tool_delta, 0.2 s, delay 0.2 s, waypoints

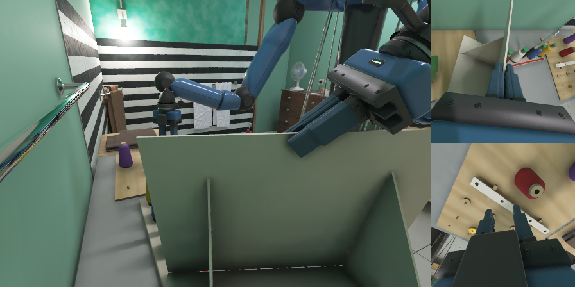R -180 297 801, 0 100 0, -95 -1 33, 36. L 105 90 252, -72 69 11, -3 -18 98, 7. Base. Camera 443, 1 36 93, 100 -2 0

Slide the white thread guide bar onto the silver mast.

R454525549500500443500 L500501499499500500493 B500500500
